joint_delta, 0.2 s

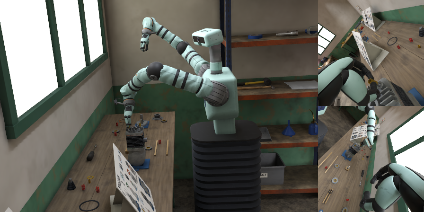R joints 112 84 -71 51 -105 140 65, 440 -439 550, 9 -3 -100, 34 94 1, 12, tips 14 22 91, 14 57 92, 6 36 63. L joints 119 29 -123 80 -104 113 -65, 497 152 234, -2 6 -100, 11 -99 -6, 1, tips 15 -29 90, 16 -47 92, 5 -37 54. Torso joints 328. Base. Camera 191 1995 886, 7 -96 -28, -100 -5 -7

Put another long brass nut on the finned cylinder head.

R501500500500500500500501t500499500m500500499 L493499501500498494507499t501496498i501504498m500500500 B500500500
